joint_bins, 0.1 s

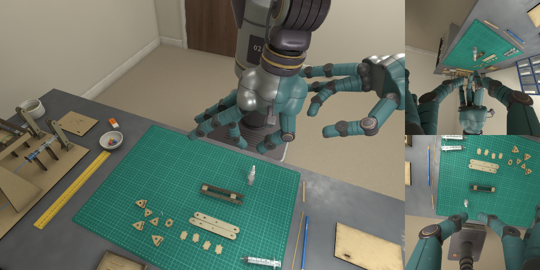R joints -34 69 -20 60 -6 59 106, 822 134 942, 7 -8 -99, 20 -97 9, 24, tips 0 -27 232, 37 164 207, 0 25 235, -37 162 209. L joints 82 67 79 109 -51 39 -142, 707 292 995, 46 -66 -60, 82 57 0, 51, tips 0 41 232, 37 -164 206, 0 -38 235, -37 -164 206. Torso joints 116. Camera 1268 194 1435, -62 -30 -73, -41 91 -2

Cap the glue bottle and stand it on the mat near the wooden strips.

done
